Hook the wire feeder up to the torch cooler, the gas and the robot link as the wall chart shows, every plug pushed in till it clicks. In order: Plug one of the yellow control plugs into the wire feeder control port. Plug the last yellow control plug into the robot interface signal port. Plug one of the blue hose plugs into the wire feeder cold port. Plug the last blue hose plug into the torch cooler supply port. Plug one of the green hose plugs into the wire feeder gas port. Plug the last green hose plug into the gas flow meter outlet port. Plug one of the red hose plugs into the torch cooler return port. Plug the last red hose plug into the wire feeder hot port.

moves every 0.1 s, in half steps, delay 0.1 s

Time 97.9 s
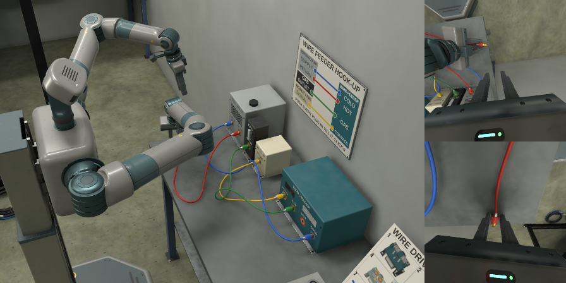C540 R460842661495594534401500486017e489757560 L470788682518598507463500593032e377722702

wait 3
R499500499
R499484499
R499460499e500472500
R500420494500502500500
R505384488500506500500
R522370463500512500500
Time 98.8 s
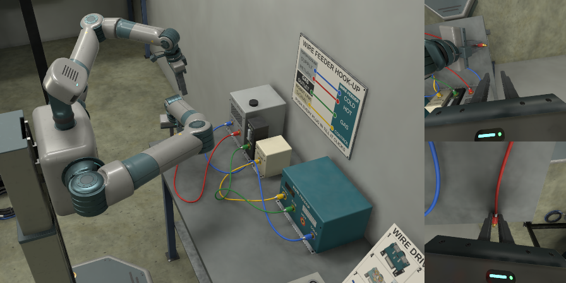C540 R461833661496594534401500487016e490751559 L470788682518598507463500593032e377722702

R544378437500518500500e541416443
R569408403500524500500e561424409
R585442380500526500500
R595468365499530501500
R599484360499532501500
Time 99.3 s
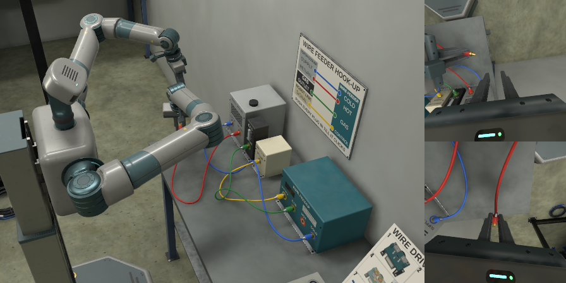C540 R473816644501594534400500502016e501737542 L470788682518598507463500593032e377723702

R602492358497536500500e560478371
R602494358497538500500e552478371
R602496358497538500500e543476372
R602494358497540500500
R601496359499542501500
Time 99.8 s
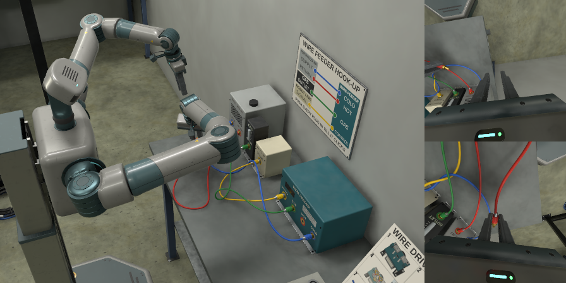C540 R490815621508594533403500523016e511733517 L470788682518598507463500593032e376723702

R601498359499542499500
R601498359499542499500e519494369
R599498358499542499500e512494371
R601498359500544500500e506498371
R599500358499544501500e501502374
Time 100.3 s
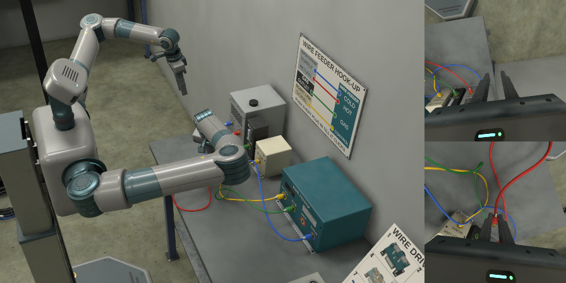C540 R510815594517594529413500549016e515732491 L470788682518598507463500593032e376723702

R601502359499544501500e495502377
R602502358497542500500
R602504358499542499500
R602504358499540499500
R602506358499540499500e479514392
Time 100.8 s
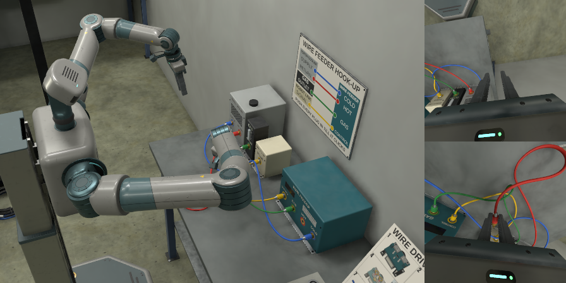C540 R529816568524594523430500572016e513733467 L470788682518598507463500593032e376723702

R602506358500538500500e475512396
R601506359500536500500e472510402
R599506358500534500500
R602508358499532499500
R602512363499528499500
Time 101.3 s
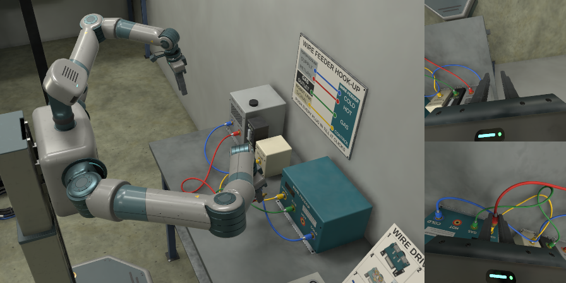C540 R551817539529594516451500587016e508735448 L470788682518598507463500593032e376723702

R602528384499524499500
R599546411499520499500e496528483
R584556446499514499500
R564554474
R539540492
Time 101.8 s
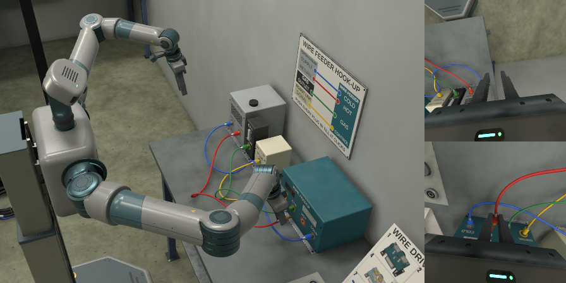C540 R568826522530595512463500593016e507741443 L470788682518598507463500593032e376723702

R521524500
hold
hold
hold
hold
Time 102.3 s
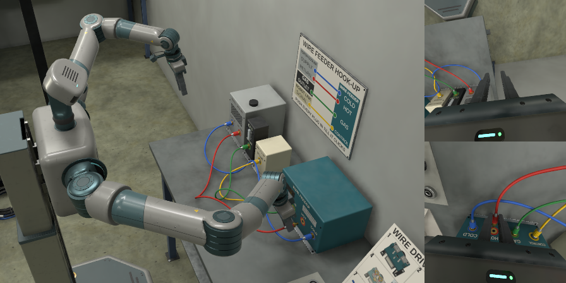C540 R571829522531594512463501593016e508742444 L470788682518598507463500593032e376723702

hold
hold
R497498500
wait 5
R500498500
R502498504
R505498507499500501500
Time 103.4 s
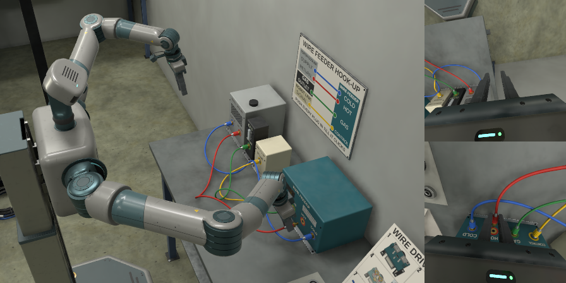C540 R571829523531594512463501593016e508743445 L470788682518598507463500593032e376723702

R509498508
R512498508
R515498508
R519498506
R520498507
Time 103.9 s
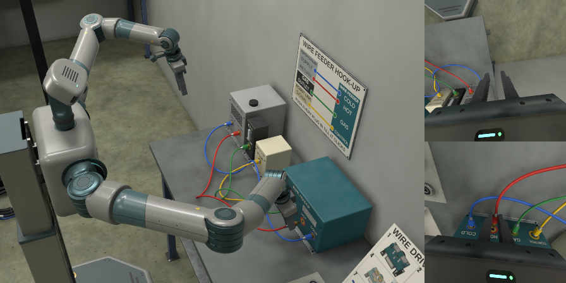C540 R574829524530595511463501593016e509743448 L470788682518598507463500593032e376723702

R525498509
R527498511
R530498511501500499500
R532498513
R532498513
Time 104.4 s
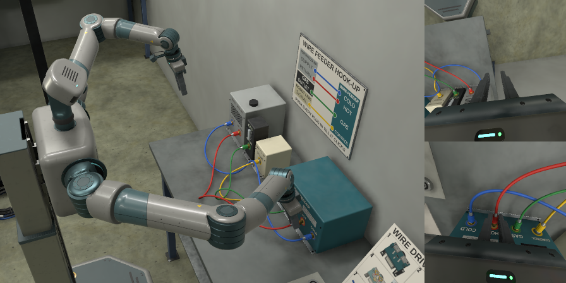C540 R578829526529595511463501593016e510744451 L470788681518598507463500593032e376723702

R529498510
R525500509
R510498504
R504498501
R503498500
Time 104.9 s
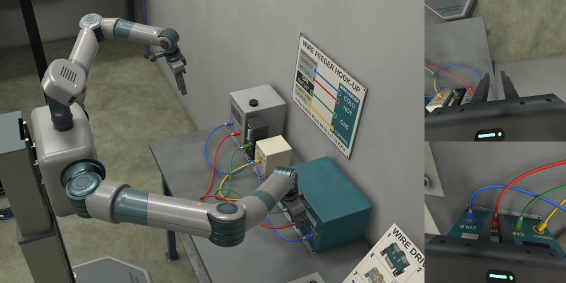C540 R579829526529595511463501593016e511744453 L470788681518598507463500593032e377723702

hold
hold
hold
hold
R506498503501500499516
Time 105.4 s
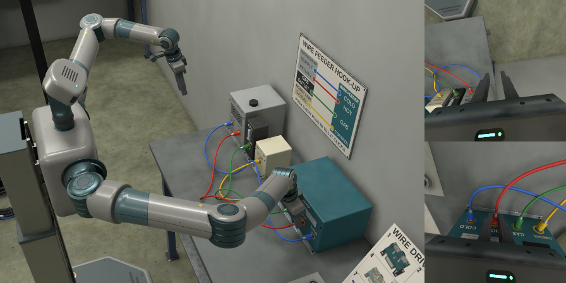C540 R579829526529595511463501593016e511744452 L470788682518598507463500593032e376723702

Re502496507
R501500501
hold
hold
hold
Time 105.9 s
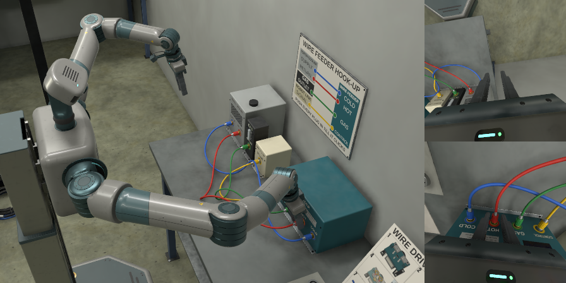C540 R580829527530595511463500593032e511743452 L470788682518598507463500593032e376723702

R496490496
R491474495
R478450491
R461424486
R434418475499500504500e478456459
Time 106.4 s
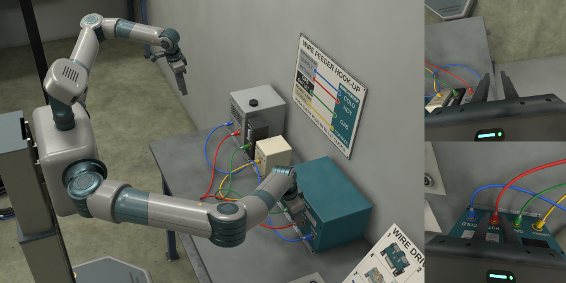C540 R577822526530595511463501593032e510741450 L470788682518598507463500593032e376723702

R402426460498500509500e470458443
R376446450495500514500e463464431
R358464442492500517500e461476430
R357476441492500517540e461484433 L499498499500500500540
R364482445494500516540e461490435 L499498499500500500540
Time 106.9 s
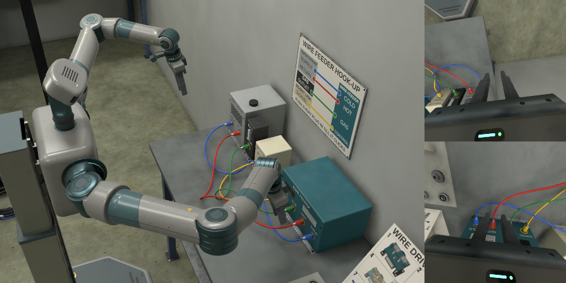C540 R556813518524597509463501593050e502734436 L470788682518598507463500593037e376723702

R383486451495500512540 L499498499500500500540
R406490461498500509527 L499498499500500500532
R432494471
R457498482
hold
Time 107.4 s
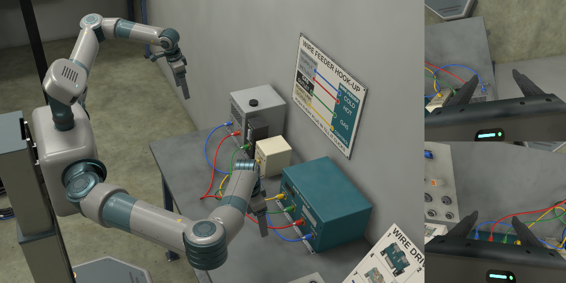C540 R539811511519598507463500593100e496734427 L470788682518598507463500593100e376723702

hold
R494498497
R496498499
hold
hold
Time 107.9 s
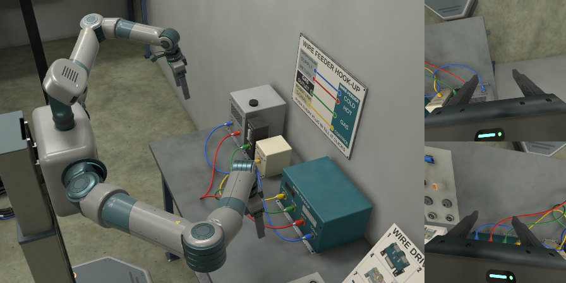C540 R538811510518598507463500593100e496734426 L470788682518598507463500593100e376723702

hold
hold
hold
L497500500
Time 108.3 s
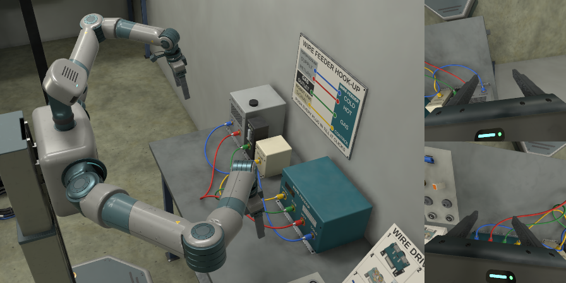C540 R538811510518598507463500593100e496734426 L470788682518598507463500593100e376723702

hold
hold
L497498500
done
